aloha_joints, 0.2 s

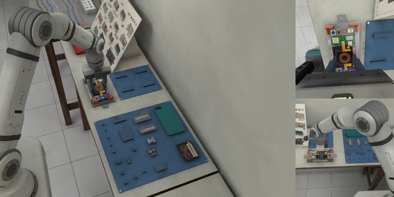R joints -46 38 98 0 44 -46, 445 404 35, -1 0 -100, 100 3 -1, 48. Torso joints 440. Camera 291 -598 965, 26 66 -71, 94 -35 2
[-0.808, 0.664, 1.713, 0.004, 0.774, -0.798, 0.44, 0.440]

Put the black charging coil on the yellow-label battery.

[-0.809, 0.652, 1.714, 0.004, 0.784, -0.796, 0.53, 0.440]
